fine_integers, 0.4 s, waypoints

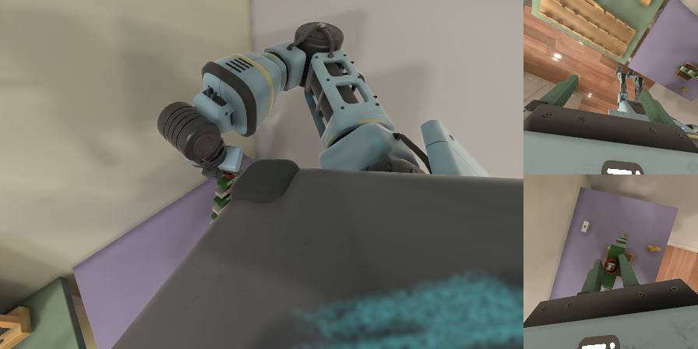R 349 -336 296, 11 -48 -87, -97 -24 0, 30. L 372 344 609, 0 0 -100, 0 -100 0, 110. Base. Head -63 45. Camera 115 -72 622, 32 -63 -71, -89 -46 0
34898,-33630,29610,21707,-17048,5756,2955,37163,34390,60916,31399,25,57,11000,0,0,0,-10947,7829

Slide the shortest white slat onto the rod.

34844,-32983,30004,21687,-17074,5863,3816,37142,34378,60914,31414,23,13,11000,41,-103,5,-10945,7829
